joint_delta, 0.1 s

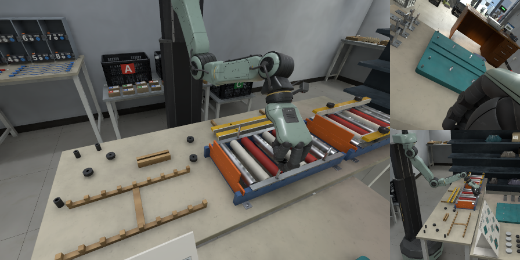R joints -33 26 85 -16 -74 24, 668 337 129, 5 2 -100, 99 14 5, 6, tips 20 41 148, 30 66 150, 8 66 149, -13 52 67. Torso joints 720. Base. Camera 1017 83 487, -81 0 -59, -1 100 2

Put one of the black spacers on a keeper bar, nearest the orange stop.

R500496486499516505494t502512496i498493497m500495498r500500500 B500500500
